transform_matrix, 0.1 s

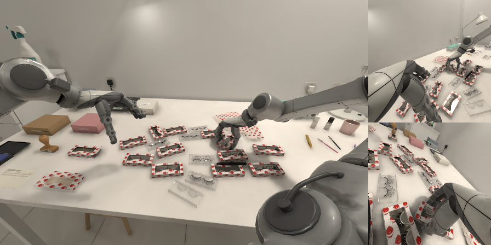R 423 -533 768, -1 11 -99, 99 11 0, 48, tips 13 18 134, 25 81 135, 6 82 135, -11 82 131. L 529 -175 948, -35 -32 -88, -46 88 -14, 104, tips 9 10 133, 25 -113 135, 6 -113 135, -11 -113 131. Camera 124 -59 1190, 67 -54 -51, -63 -78 0
right matrix: -0.106 0.994 -0.012 0.423 0.989 0.106 0.107 -0.533 0.107 0.000 -0.994 0.768; gripper: 0.048; thumb: 0.013 0.018 0.134; index: 0.025 0.081 0.135; middle: 0.006 0.082 0.135; ring: -0.011 0.082 0.131
left matrix: -0.820 -0.455 -0.347 0.529 -0.351 0.878 -0.325 -0.175 0.453 -0.145 -0.880 0.948; gripper: 0.104; thumb: 0.009 0.010 0.133; index: 0.025 -0.113 0.135; middle: 0.006 -0.113 0.135; ring: -0.011 -0.113 0.131

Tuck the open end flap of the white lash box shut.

right matrix: -0.106 0.994 -0.012 0.424 0.989 0.107 0.106 -0.533 0.107 0.000 -0.994 0.768; gripper: 0.050; thumb: 0.013 0.017 0.134; index: 0.025 0.082 0.135; middle: 0.006 0.083 0.136; ring: -0.011 0.083 0.131
left matrix: -0.820 -0.455 -0.347 0.529 -0.350 0.878 -0.325 -0.175 0.453 -0.144 -0.880 0.948; index: 0.025 -0.112 0.135
